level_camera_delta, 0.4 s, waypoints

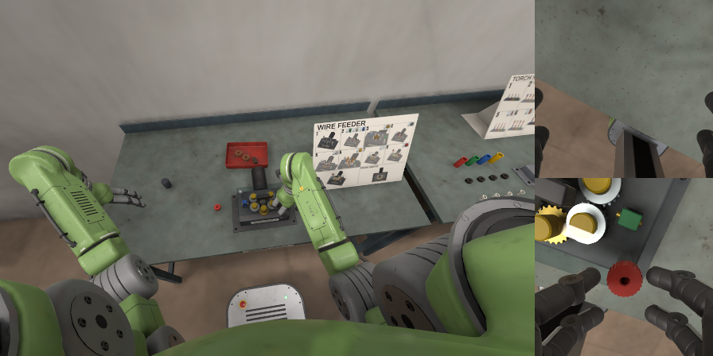R 78 706 314, 0 100 0, 86 0 51, 36, tips 19 -26 146, 18 26 146, -18 26 146, -18 -26 146. L -472 619 255, 0 100 0, 80 0 61, 126, tips 18 74 147, 18 -74 147, -18 -74 147, -18 74 147. Base. Head -8 58. Camera 830, 0 85 53, 100 0 0

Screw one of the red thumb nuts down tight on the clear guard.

R501496501500500500491t500505500i500496500m500495500r500504500 L500500500500500500500 B500500500 E499499
